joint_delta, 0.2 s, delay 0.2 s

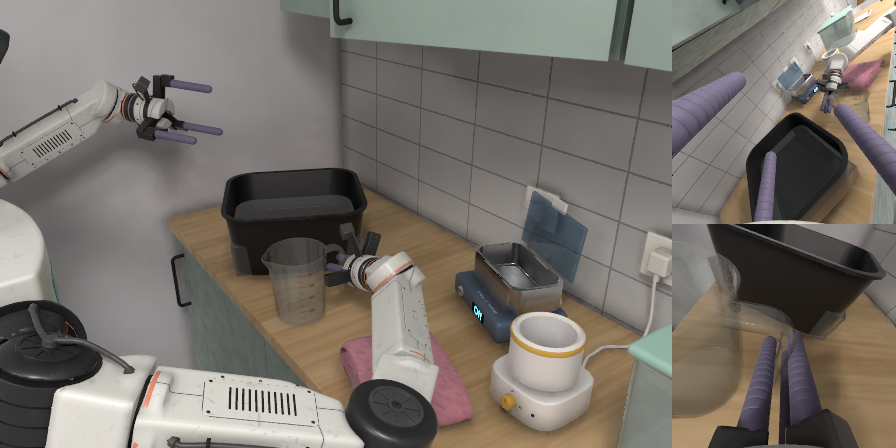R joints 71 34 101 87 119 39 -130, 691 88 79, 17 93 -33, 55 19 82, 17. L joints 144 102 59 112 -17 -59 121, 554 369 358, 58 -80 -11, -77 -51 -39, 116. Torso joints 719. Camera 37 -822 693, 53 74 -42, 81 -59 -3

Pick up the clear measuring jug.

R572519469547484458603490 L499503499502499500498500 T502
